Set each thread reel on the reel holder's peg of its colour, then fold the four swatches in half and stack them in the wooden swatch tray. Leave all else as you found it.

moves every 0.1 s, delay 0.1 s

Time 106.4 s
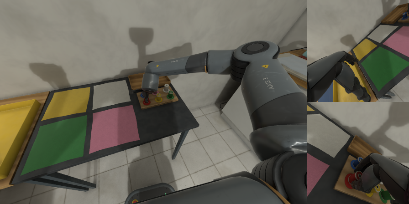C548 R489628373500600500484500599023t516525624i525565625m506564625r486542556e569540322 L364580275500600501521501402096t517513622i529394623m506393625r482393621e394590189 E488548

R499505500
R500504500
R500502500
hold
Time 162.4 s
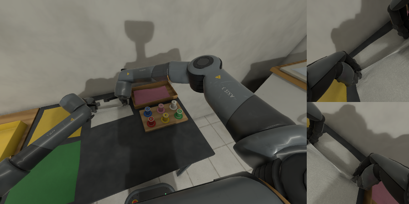C548 R454635369500600500468500595000t518538622i524550623m506543622r486543556e540549323 L410636355499600502532502405000t518456620i524443625m506447623r486457557e388593244 E488548

R500488500 L500485499499501500500
R500488501 L500485499i499518493m500512494
R500488500 L499486499499500500500
R500488499 L499486499
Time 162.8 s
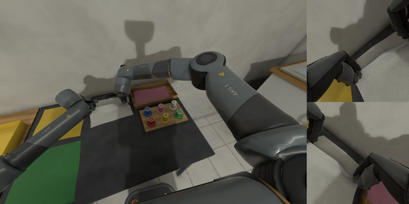C548 R454630369500600500468500595000t518538622i524550623m506543622r486543556e541547324 L410630355499600501531501405000t518455621i524442625m506447623r486457557e387591245 E488548

R500488500 L500486499499500499500t503476488i498518492
R500490500 L500488499m500512493
R501492500 L500490500499500500500
R501495500 L500493500i498519492
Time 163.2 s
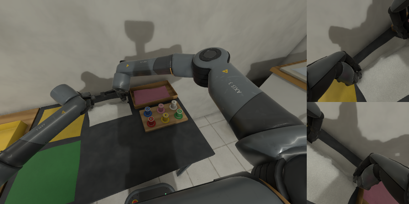C548 R454625369500600500468500595000t518538622i524550623m506543622r486543556e542544324 L410625354500600500531500405000t518455621i524443625m506447623r486457557e386589246 E488548

hold
hold
hold
R500493500 L500493500
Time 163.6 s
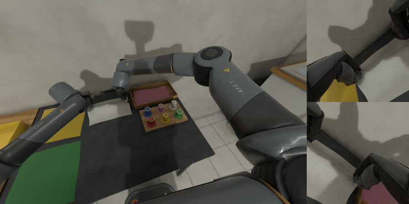C548 R454624369500600500468500595000t518538622i524550623m506543622r486543556e543544324 L410623354500600499531499405000t518455621i524443625m506447623r486457557e386588246 E488548

R501485500 L500485500
R501477499 L500477499
R502473499 L501473499
R504472499499500500500 L503471500501500500500
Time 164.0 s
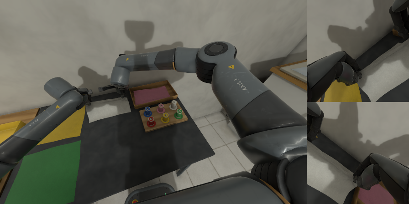C548 R454617369500600500468500595000t518538622i524550623m506543622r486543556e544541324 L410616354500600499531499405000t518455621i524443625m506447623r486457557e385586247 E488548

R507475499 L505474500e497489506
R512477499 L510476499
R516479498 L515478499
R520481498 L520480499
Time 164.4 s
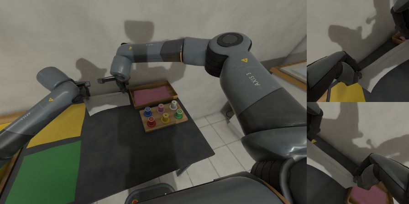C548 R458606369500600500468500595000t518538622i524550623m506543622r486543556e549535323 L413605354500600500531500405000t518455621i524443625m506447623r486457557e384582250 E488548

R523484499 L523482499
R524487500 L524486500
R525489501 L525488501
R526493503 L526492503
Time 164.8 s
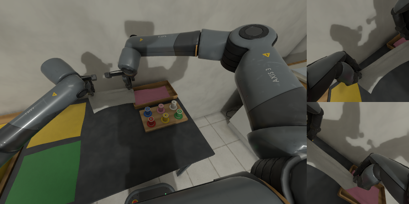C548 R468600368500600500468500595000t518538622i524550623m506543622r486543556e559531322 L423598353500600500531500405000t518455621i524443625m506447623r486457557e386582255 E488548

R526496504 L527495504
R528499506 L528499506
R528501507 L528500507
R528501506 L528501506
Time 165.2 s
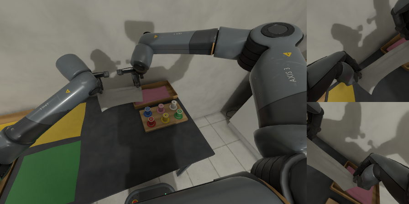C548 R479598371500600500468500595000t518538622i524550623m506543622r486543556e569529320 L435596356500600500531500405000t518455621i524443625m506447623r486457557e391582263 E488548

R528501506 L528501506
R528500507 L528501506e514499517
R528501506 L528500507e514498517
R528501506 L528500507e516499517
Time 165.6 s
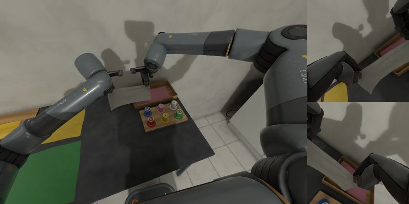C548 R491598374500600500468500595000t518538622i524550623m506543622r486543556e579530317 L447597358500600500531500405000t518455621i524443625m506447623r486457557e397583271 E488548

R528501506 L528501506e517500516
R528500507 L528501506e517499516
R528501507 L528501507
R528501506 L528500507
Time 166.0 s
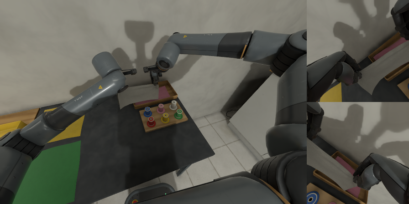C548 R504599377500600500468500595000t518538622i524550623m506543622r486543556e587530313 L459597361500600499531500405000t518455621i524443625m506447623r486457557e404582278 E488548

R528501506 L528500506
R528501506 L528501506
R527500506 L528500506501500500500
R527500507 L528501506
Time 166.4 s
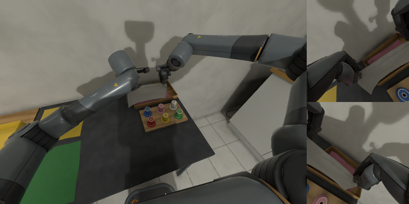C548 R516599379500600499468500595000t518538622i524550623m506543622r486543556e595531308 L471597364500600499531499405000t518455621i524443625m506447623r486457557e412582284 E488548

R527501507 L527500506
R522501505 L522501505
R516500503 L516500504
R508500502 L508500502
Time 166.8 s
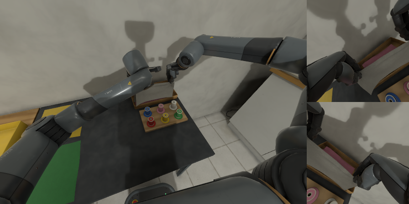C548 R526599382500600499468500595000t518538622i524550623m506543622r486543556e600532304 L481598367500600500531500405000t518455621i524443625m506447623r486457557e421581289 E488548

hold
hold
hold
hold
